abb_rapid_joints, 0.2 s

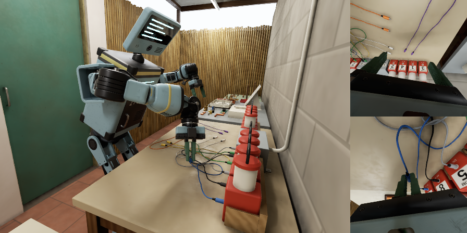R joints 121 44 -110 102 70 -87 122, 541 -309 85, 19 -38 -90, 88 48 -1, 11. L joints 128 85 -84 139 89 -83 40, 394 330 235, 41 -10 -91, 25 97 1, 110. Torso joints 426. Base. Camera 728 -930 413, -37 90 -25, 92 39 3
T_ROB_R: MoveAbsJ [120.9,43.9,-110.0,102.3,69.6,-87.4,122.1], vmax, fine, tool0;
T_ROB_R: g_MoveTo 10.8;
T_ROB_L: MoveAbsJ [127.8,84.8,-84.4,138.6,88.8,-82.7,40.2], vmax, fine, tool0;
T_ROB_L: g_MoveTo 110.0;
Set_torso [425.8];
Set_base [0.0,0.0,0.0];

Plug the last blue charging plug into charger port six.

T_ROB_R: MoveAbsJ [120.5,37.9,-109.4,100.4,68.3,-83.1,112.7], vmax, fine, tool0;
T_ROB_R: g_MoveTo 0.0;
T_ROB_L: MoveAbsJ [127.7,84.9,-84.4,138.6,88.8,-82.6,40.2], vmax, fine, tool0;
